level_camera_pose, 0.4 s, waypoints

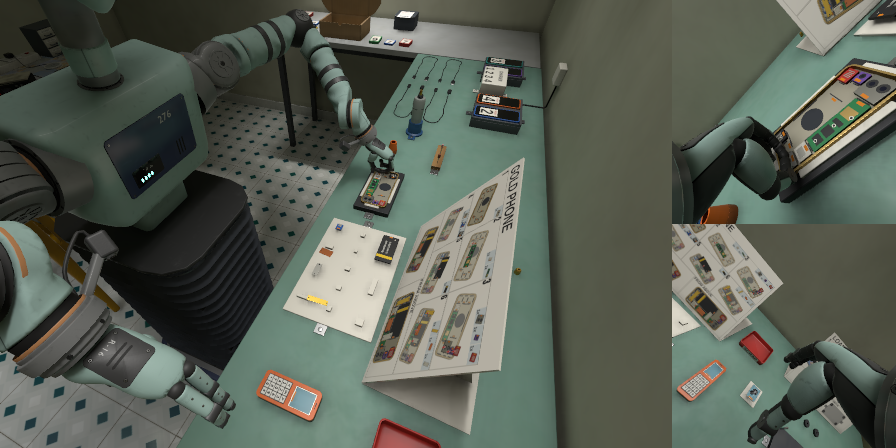R -166 361 100, 0 100 0, 93 0 -38, 81, tips 13 -10 103, 18 89 104, 3 90 105. L 122 616 768, 1 100 0, -96 1 26, 0, tips 14 -33 89, 16 -42 90, 6 -36 58. Base. Camera 629, -2 74 68, 100 2 0
R459590275500600500593500462081t500500500i500500500m500500500 L531654442501600500404501526000t500500500i500500500m500500500 B500500500

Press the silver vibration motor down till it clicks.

L531653442500600500404500526000t501498500i501502500
